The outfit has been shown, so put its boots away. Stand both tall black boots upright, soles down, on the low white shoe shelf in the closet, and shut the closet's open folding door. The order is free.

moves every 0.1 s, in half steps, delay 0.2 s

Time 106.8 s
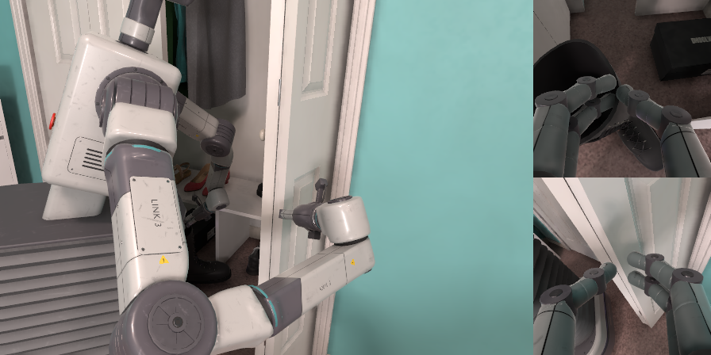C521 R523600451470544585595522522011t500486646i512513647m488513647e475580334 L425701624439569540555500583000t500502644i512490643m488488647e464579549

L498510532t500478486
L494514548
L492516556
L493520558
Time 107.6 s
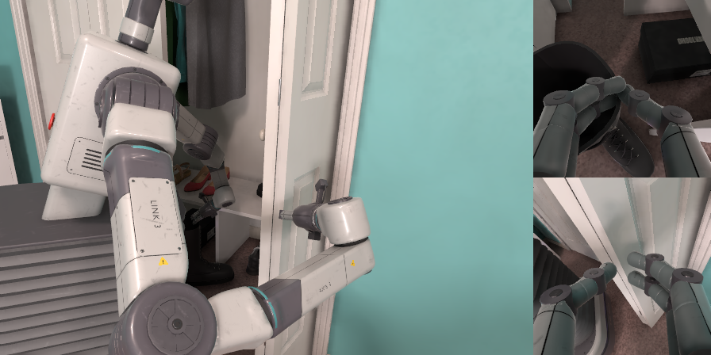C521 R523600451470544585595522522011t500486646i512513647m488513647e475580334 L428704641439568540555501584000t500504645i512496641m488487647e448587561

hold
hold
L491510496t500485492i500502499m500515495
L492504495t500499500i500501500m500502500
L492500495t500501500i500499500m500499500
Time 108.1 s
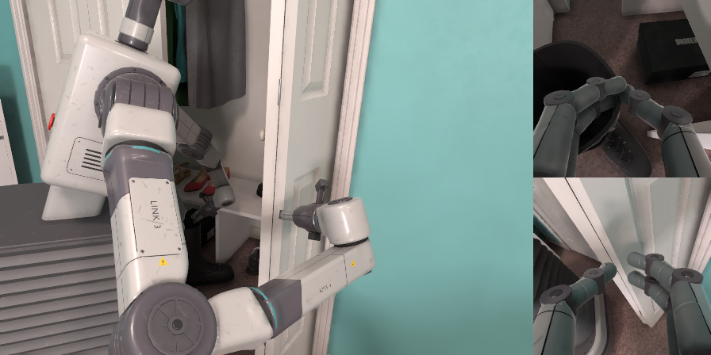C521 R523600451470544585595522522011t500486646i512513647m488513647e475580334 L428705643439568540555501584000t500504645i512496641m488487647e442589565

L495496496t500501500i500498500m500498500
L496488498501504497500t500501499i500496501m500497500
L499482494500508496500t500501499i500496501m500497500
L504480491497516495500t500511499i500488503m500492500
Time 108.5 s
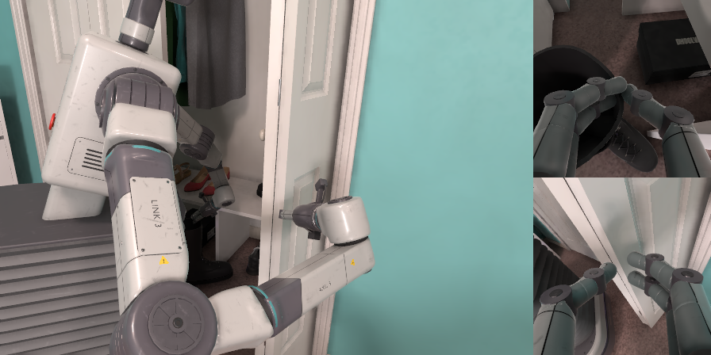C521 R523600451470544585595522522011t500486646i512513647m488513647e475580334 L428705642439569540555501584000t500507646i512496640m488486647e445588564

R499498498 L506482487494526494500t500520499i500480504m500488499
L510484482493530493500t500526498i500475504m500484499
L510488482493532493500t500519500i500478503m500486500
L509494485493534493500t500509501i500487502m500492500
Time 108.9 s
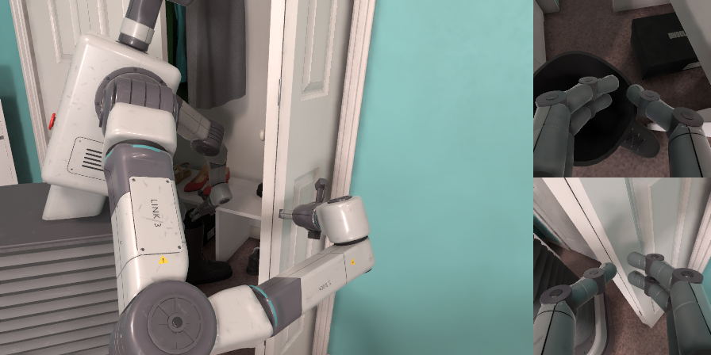C521 R523600451470544585595522522011t500486646i512513647m488513647e475580334 L429702641446572545564500577018t500517645i512485643m488479647e456582559

L509498485493532493500t500501501i500495501m500498500
L505498490494520494500i500501500
Lt500499500i500503500
hold
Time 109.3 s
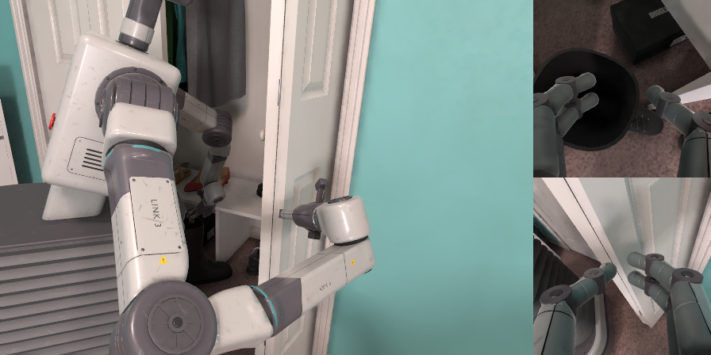C521 R523600451470544585595522522011t500486646i512513647m488513647e475580334 L431701638462577552581500559052t500535645i512465647m488467647e462573560

hold
L505514511t500497500i500502500m500503500
L509532523t500495500i500505500m500505500
L510544524t500495500m500505500
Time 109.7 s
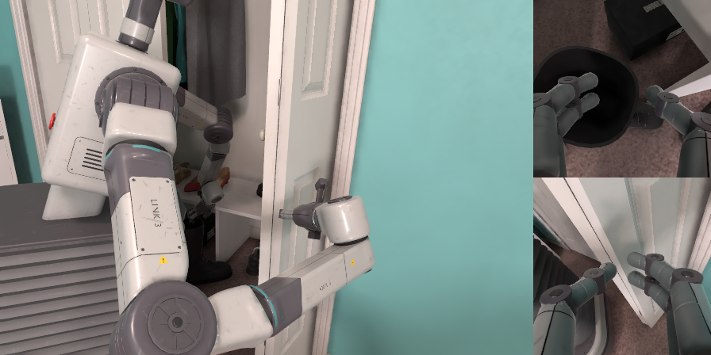C521 R523600451470544585595522522011t500486646i512513647m488513647e475580334 L432701637464578552582500557049t500534645i512467647m488468647e462571561

L509544518t500495500i500505500m500505500
L505538509t500495500i500505500m500505500
L501528502t500495500i500505500m500505500
L499512498t500495500i500505500m500505500
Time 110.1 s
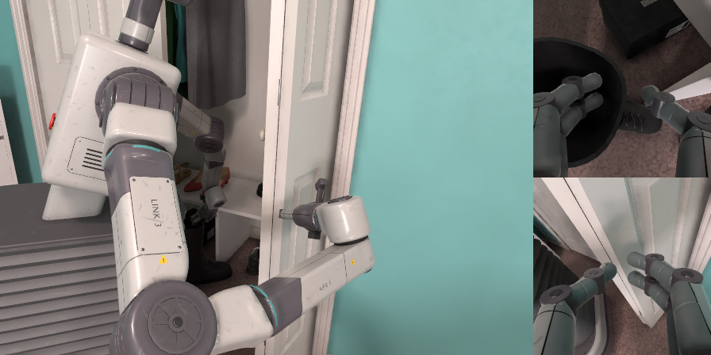C521 R523600451470544585595522522011t500486646i512513647m488513647e475580334 L434709642464578551582501557039t500529646i512472647m488473647e454582561

L499502498t500495500i500505500m500505500
Lt500495500i500505500m500505500
Lt500495500i500505500m500505500
Lt500495500i500505500m500505500
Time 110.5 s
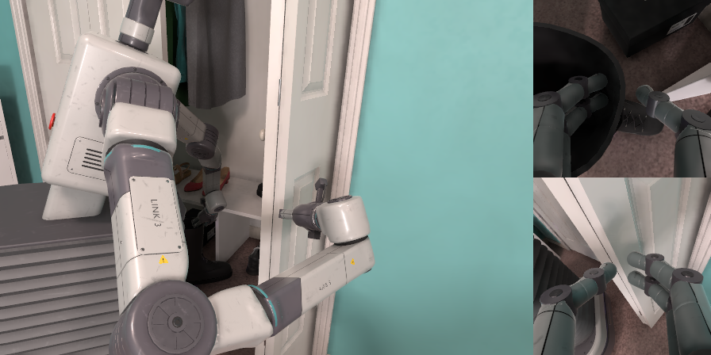C521 R523600451470544585595522522011t500486646i512513647m488513647e475580334 L434713642464578552582501557028t500523645i512478647m488478647e449586561

Lt500495500i500505500m500505500
Lt500495500i500505500m500500499
Lt500495500i500502500m500499500
Lt500495500i500500499
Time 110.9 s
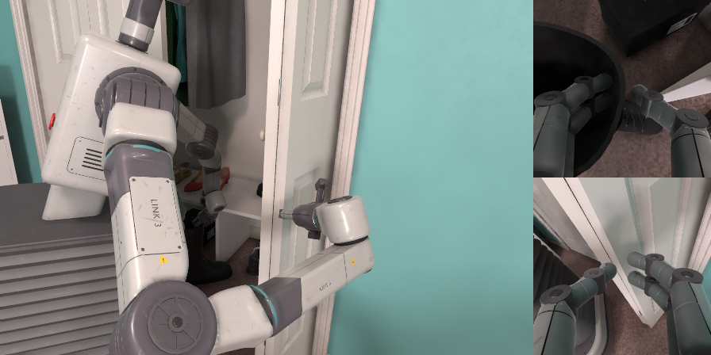C521 R523600451470544585595522522011t500486646i512513647m488513647e475580334 L434713642464578552582501557017t500517645i512482647m488483647e449586561

Lt500495500i500500499
Lt500495500
Lt500495500
Lt500498499i500503499m500503499
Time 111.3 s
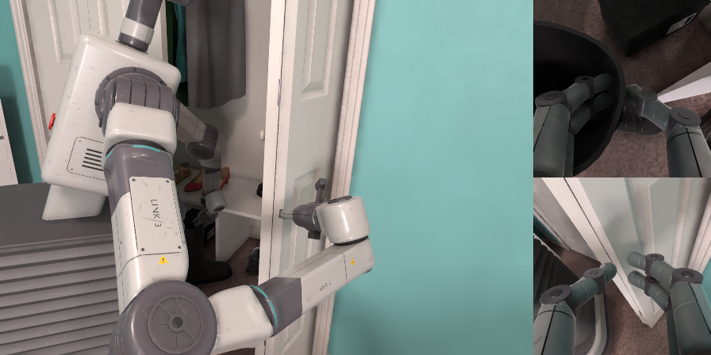C521 R523600451470544585595522522011t500486646i512513647m488513647e475580334 L434713642464578552582500557012t500511645i512482647m488482647e449586561

Lt500491495i500509497m500510497
Lt500483489i500517493m500517493
Lt500477485i500521491m500521491
Lt500480487i500519492m500518492
Lt500484491i500516494m500515494
Lt500482489i500518493m500517493
Lt500479487i500520492m500519492
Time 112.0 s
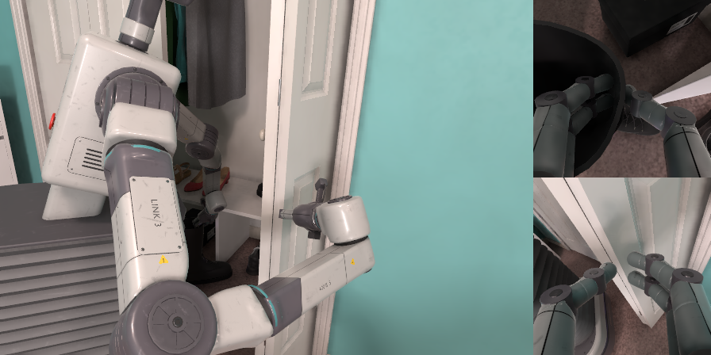C521 R523600451470544585595522522011t500486646i512513647m488513647e475580334 L434714642464578551582501557005t500506644i512484646m488484646e449586561

Lt500480488i500519492
L500494500t500484491i500515494m500515494
Lt500482489i500517493m500517493
Lt500485492i500514495m500514495
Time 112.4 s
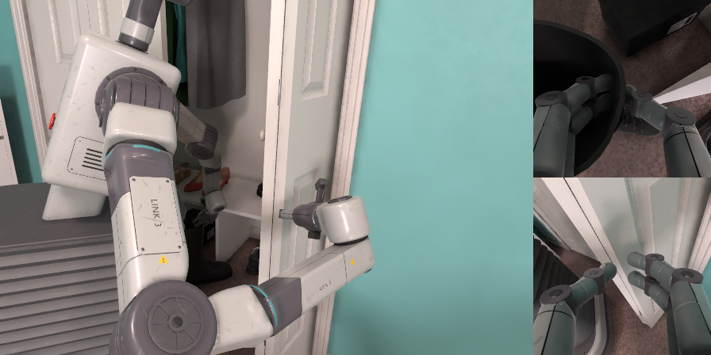C521 R523600451470544585595522522011t500486646i512513647m488513647e475580334 L434714642464578551582501557005t500506644i512484646m488484646e449586561

hold
hold
L501486497
L505476492
L507466489t500484491i500515494m500515494
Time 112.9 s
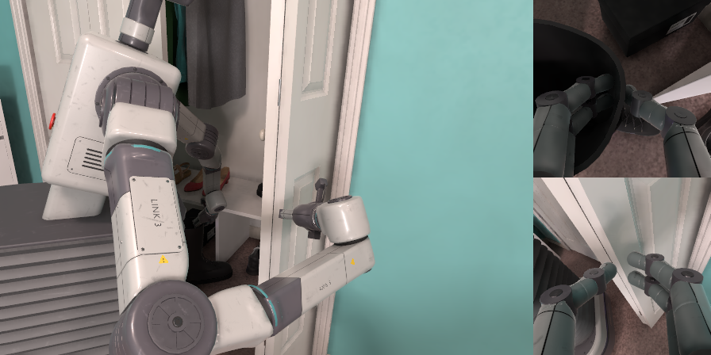C521 R523600451470544585595522522011t500486646i512513647m488513647e475580334 L434713642464578551582501557005t500506644i512484646m488484646e449586561

L508460483500498500500t500482489i500516493m500518492
L517446473500492500500t500479488i500518493m500520491
L526434465500486500500t500478487i500519492m500521491
L538422455500478500500t500479487
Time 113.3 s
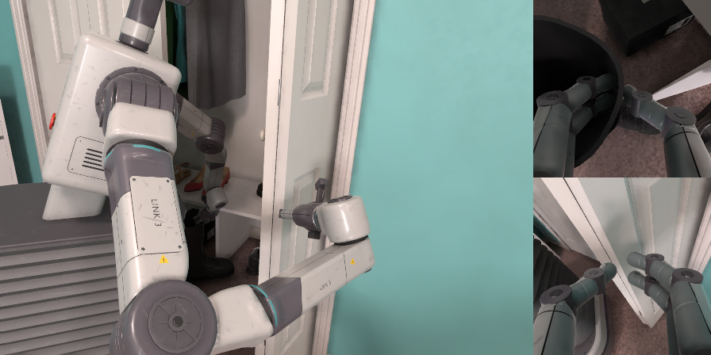C521 R523600451470544585595522522011t500486646i512513647m488513647e475580334 L436708639464578551582500558004t500506644i512485646m488484646e456581560

L540420450501472502500
L528442466501480502500
hold
L497496499
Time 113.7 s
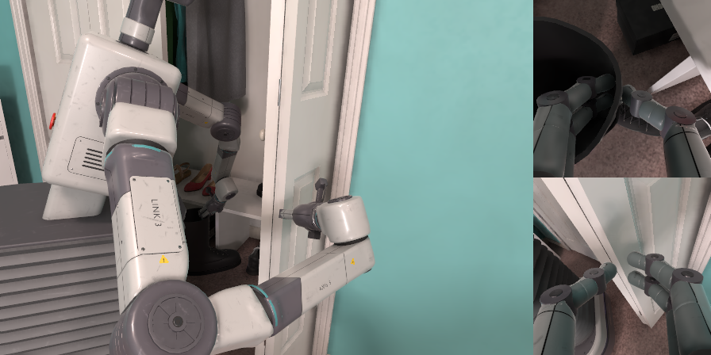C521 R523600451470544585595522522011t500486646i512513647m488513647e475580334 L443693630456577546572500570004t500505644i512485646m488484647e470567554

hold
hold
hold
L501494497
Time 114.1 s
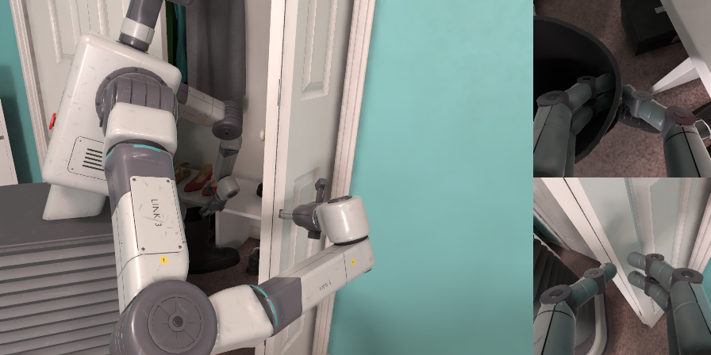C521 R523600451470544585595522522011t500486646i512513647m488513647e475580334 L443692629455577545571500571004t500505644i512485646m488484647e471565552

L501496497499500498500
L501496497
hold
Lt500480488m500521490
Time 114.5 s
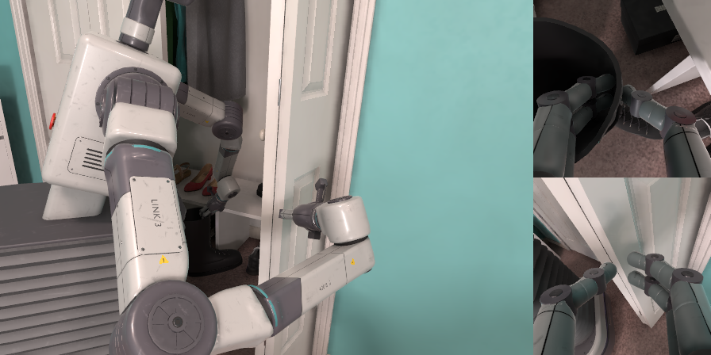C521 R523600451470544585595522522011t500486646i512513647m488513647e475580334 L443693629455578544571500571004t500505644i512485646m488484647e471565552

hold
L505486492500496500500
L513472483500490500500
L519458474500484500500
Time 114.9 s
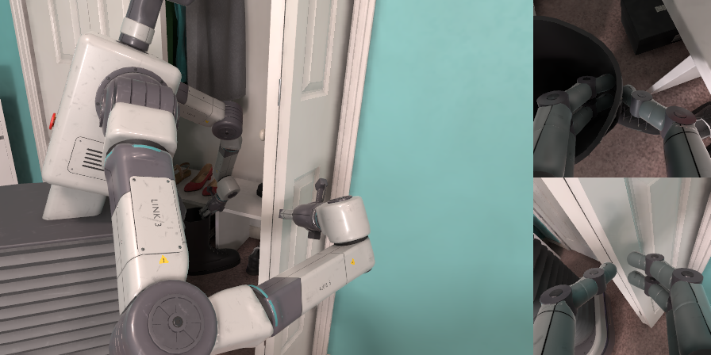C521 R523600451470544585595522522011t500486646i512513647m488513647e475580334 L443693629455578544570500571004t500505644i512485646m488484647e471565552

L523450469500480500500
L524438462500478500500
L526420451500474500500
L522402449500478500500
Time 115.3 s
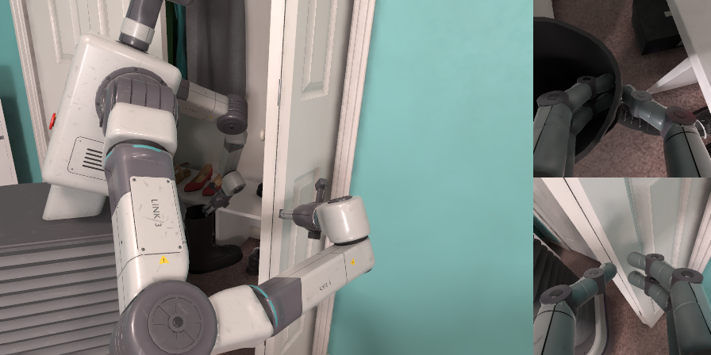C521 R523600451470544585595522522011t500486646i512513647m488513647e475580334 L447685623450578539561500579004t500505644i512485646m488484647e475559549

L511394453500484500500
L501390460e523402472
L495388465498500501500
L495386473498508501500
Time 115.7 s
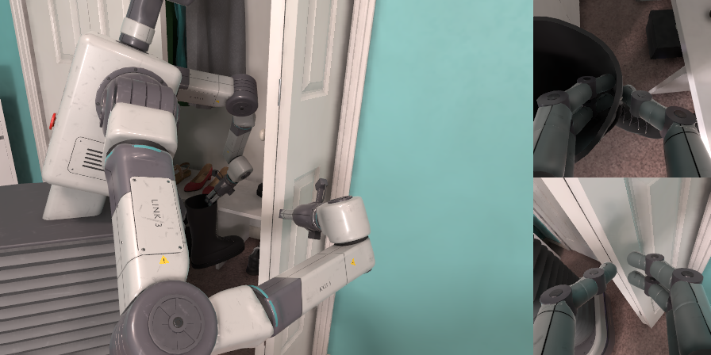C521 R523600451470544585595522522011t500486646i512513647m488513647e475580334 L450665613446578532550499587004t500505644i512485646m488484646e483542541

L495386480500512500500
L494384490500516500500
L492384502500520500500
L498386520500524500500
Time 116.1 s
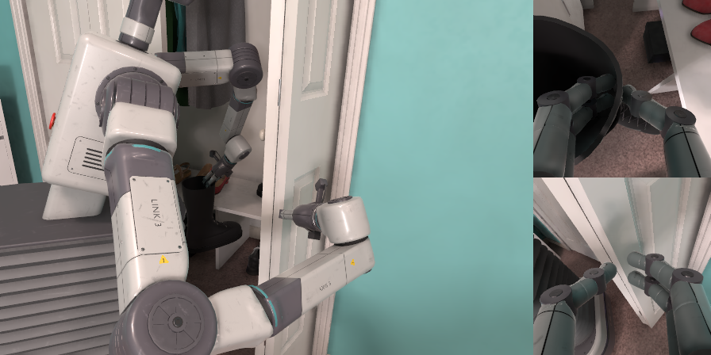C521 R523600451470544585595522522011t500486646i512513647m488513647e475580334 L449642607448578535555499583004t500505644i512485646m488484646e484520534

L512396539500524500500
L527412559501524502500
L538432573499522503500t500480489i500519491m500522489
L545448585500522500500
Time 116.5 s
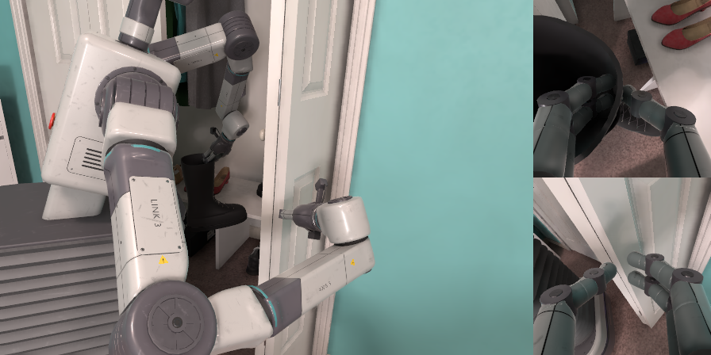C521 R523600451470544585595522522011t500486646i512513647m488513647e475580334 L451620613455578544569499573004t500505644i512485646m488484646e480499530

L550462589500520500500
L552470592500520500500
L553476590500520500500
L549476592502522499500
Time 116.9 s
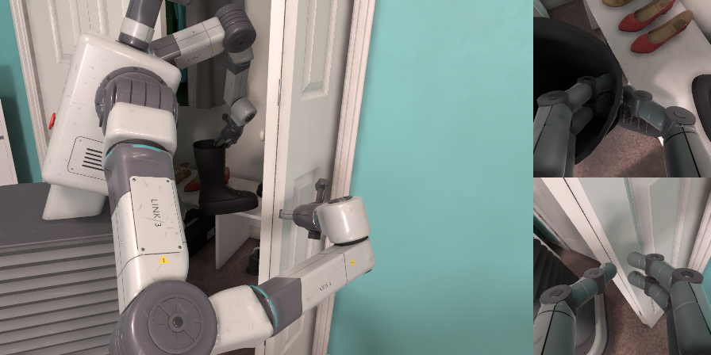C521 R523600451470544585595522522011t500486646i512513647m488513647e475580334 L462611631461577550579501561004t500506644i512485646m488484646e477495536

L547476596502526499500
L536474593499532498500
L524470589499536498500
L509468576502538499500
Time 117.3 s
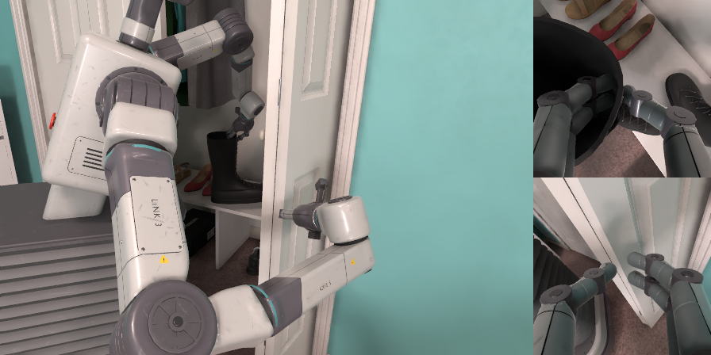C521 R523600451470544585595522522011t500486646i512513647m488513647e475580334 L474608651470577556589501546004t500506644i512485646m488485646e474497547

L498474562502536499500
L489490547502532499500
L483510534500528500500
L486524520500520500500
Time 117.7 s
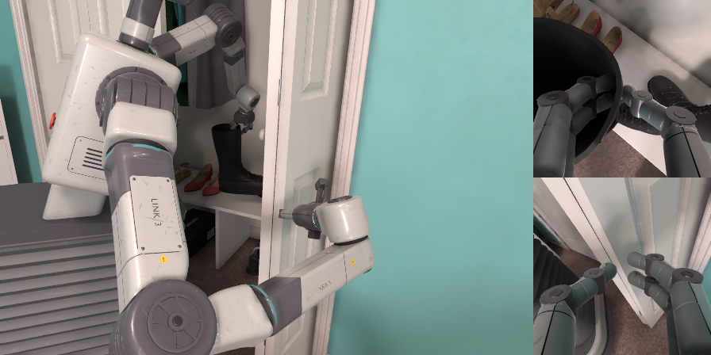C521 R523600451470544585595522522011t500486646i512513647m488513647e475579334 L476603667486578562598501522004t500506644i512485646m488485646e464493562

L492528510499510498500
L498520501
L501504497502502499500
L500494496
